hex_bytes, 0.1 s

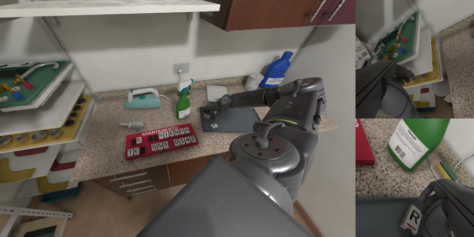R 197 587 545, 0 100 -1, -72 1 69, 32, tips 13 8 91, 13 70 91, 5 36 62, -9 34 55, -18 33 50. L -450 229 183, 0 100 0, 66 0 -75, 81, tips 13 10 103, 18 -89 104, 3 -90 105, -11 -90 102, -24 -88 86. Base. Head -41 48. Camera 1525, 0 75 67, 100 0 0

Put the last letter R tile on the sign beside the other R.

7F480480580080080098B800800800800800800800800800800800800800800800800800800800800800000800800800800800800800800800800800800800800800800800800800800
